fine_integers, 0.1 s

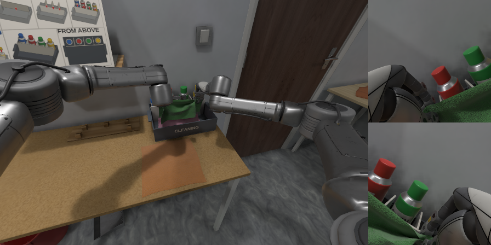R 817 -283 137, 35 7 -93, 94 -1 35, 0, tips 17 39 135, 26 53 136, 5 55 137, -11 51 131. L 808 -94 151, 41 -6 -91, -91 -4 -41, 0, tips 19 -49 131, 25 -62 135, 8 -57 135, -11 -54 132. Base. Head -15 38. Camera 140 -25 546, 76 -20 -62, -26 -97 0
81687,-28346,13726,20530,20529,4444,0,1651,3884,13529,2620,5349,13555,494,5479,13709,-1132,5121,13090,80770,-9363,15068,-20417,19798,-5032,0,1859,-4931,13126,2450,-6240,13479,826,-5712,13520,-1124,-5414,13151,0,0,0,-2622,6632

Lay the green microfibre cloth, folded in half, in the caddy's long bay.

82510,-28298,12773,20349,20357,4754,0,2211,8071,11384,1867,3205,12472,569,3992,12826,-1130,5190,13179,81753,-9177,14252,-20107,19534,-5406,0,2166,-7665,11611,2152,-4247,12579,606,-4465,12919,-1125,-5411,13153,-3,-12,-1,-2617,6633
